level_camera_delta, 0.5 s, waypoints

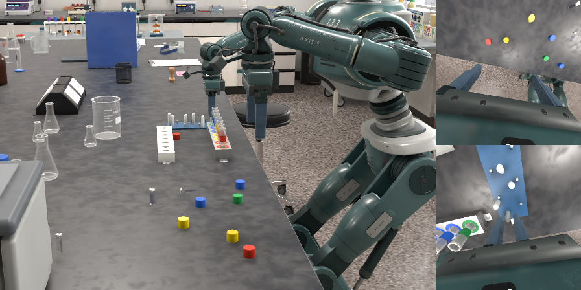R -21 559 2217, 1 100 0, -9 0 100, 22. L 79 360 1327, 0 100 1, -9 -1 100, 110. Base. Camera 613, 0 29 96, 100 0 0

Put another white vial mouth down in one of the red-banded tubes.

R500508500500500500486 L500500500 B500500500
